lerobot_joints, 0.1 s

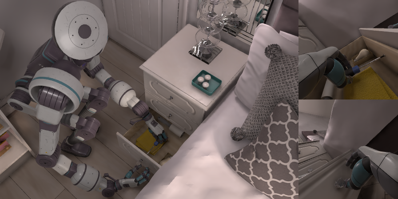R joints 27 14 -4 69 -17 61 96, 533 -191 180, 46 89 0, 82 -42 39, 48, tips 15 23 153, 34 91 155, 9 91 154. L joints 31 17 -27 110 1 -36 9, 591 24 192, 23 -12 -97, -88 40 -26, 25, tips 20 -34 153, 33 -78 155, 9 -80 154. Torso joints 87. Base. Camera 793 -895 2018, -15 55 -82, 97 23 -3
{"right_j1.pos": 26.6, "right_j2.pos": 14.1, "right_j3.pos": -4.4, "right_j4.pos": 69.1, "right_j5.pos": -17.4, "right_j6.pos": 60.9, "right_j7.pos": 96.3, "right_grip.pos": 40, "right_thumb_x.pos": 15.4, "right_thumb_y.pos": 23.0, "right_thumb_z.pos": 153.0, "right_index_x.pos": 33.5, "right_index_y.pos": 91.4, "right_index_z.pos": 154.6, "right_middle_x.pos": 9.0, "right_middle_y.pos": 91.2, "right_middle_z.pos": 154.4, "left_j1.pos": 30.9, "left_j2.pos": 16.8, "left_j3.pos": -26.9, "left_j4.pos": 109.6, "left_j5.pos": 0.8, "left_j6.pos": -36.4, "left_j7.pos": 9.1, "left_grip.pos": 21, "left_thumb_x.pos": 20.2, "left_thumb_y.pos": -33.7, "left_thumb_z.pos": 153.0, "left_index_x.pos": 32.7, "left_index_y.pos": -77.5, "left_index_z.pos": 154.6, "left_middle_x.pos": 9.2, "left_middle_y.pos": -80.0, "left_middle_z.pos": 154.0, "t1.pos": 87.4, "forward.pos": 0.0, "left.pos": 0.0, "turn_left.pos": 0.0}

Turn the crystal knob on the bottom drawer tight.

{"right_j1.pos": 26.3, "right_j2.pos": 13.8, "right_j3.pos": -4.6, "right_j4.pos": 69.0, "right_j5.pos": -17.4, "right_j6.pos": 61.1, "right_j7.pos": 96.2, "right_grip.pos": 45, "right_thumb_x.pos": 27.4, "right_thumb_y.pos": 18.0, "right_thumb_z.pos": 154.0, "right_index_x.pos": 34.2, "right_index_y.pos": 91.9, "right_index_z.pos": 154.9, "right_middle_x.pos": 9.0, "right_middle_y.pos": 91.0, "right_middle_z.pos": 154.3, "left_j1.pos": 30.9, "left_j2.pos": 16.9, "left_j3.pos": -27.0, "left_j4.pos": 109.6, "left_j5.pos": 0.9, "left_j6.pos": -36.4, "left_j7.pos": 9.0, "left_grip.pos": 8, "left_thumb_x.pos": 22.5, "left_thumb_y.pos": -71.6, "left_thumb_z.pos": 139.0, "left_index_x.pos": 30.6, "left_index_y.pos": -59.7, "left_index_z.pos": 148.5, "left_middle_x.pos": 8.3, "left_middle_y.pos": -63.3, "left_middle_z.pos": 147.4, "t1.pos": 87.4, "forward.pos": 0.0, "left.pos": -0.1, "turn_left.pos": 0.0}
